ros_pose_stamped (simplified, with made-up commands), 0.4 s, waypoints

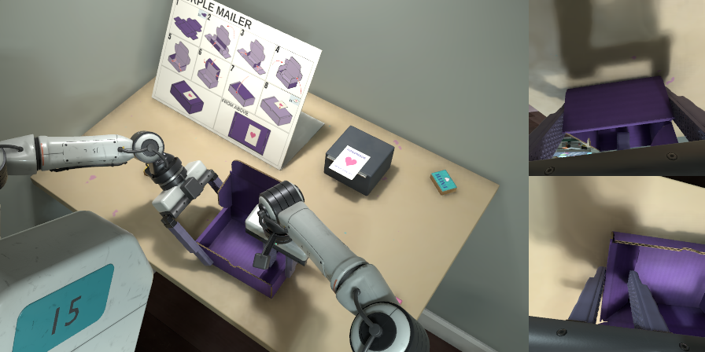R 500 -29 40, 10 6 -99, 0 100 6, 33. L 503 115 19, 0 -67 -74, 100 -1 0, 120. Base. Camera -15 -336 1087, 52 34 -78, 54 -84 -1
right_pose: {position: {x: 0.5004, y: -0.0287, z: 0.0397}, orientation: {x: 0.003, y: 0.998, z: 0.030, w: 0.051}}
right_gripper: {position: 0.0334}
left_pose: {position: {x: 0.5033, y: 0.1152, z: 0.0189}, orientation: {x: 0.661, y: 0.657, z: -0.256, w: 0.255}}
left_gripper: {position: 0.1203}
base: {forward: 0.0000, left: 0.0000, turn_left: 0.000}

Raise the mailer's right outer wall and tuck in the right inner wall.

right_pose: {position: {x: 0.5008, y: -0.0306, z: 0.0247}, orientation: {x: 0.004, y: 0.998, z: -0.017, w: 0.052}}
right_gripper: {position: 0.0183}
left_pose: {position: {x: 0.5034, y: 0.1154, z: 0.0187}, orientation: {x: 0.663, y: 0.658, z: -0.254, w: 0.253}}
left_gripper: {position: 0.1154}
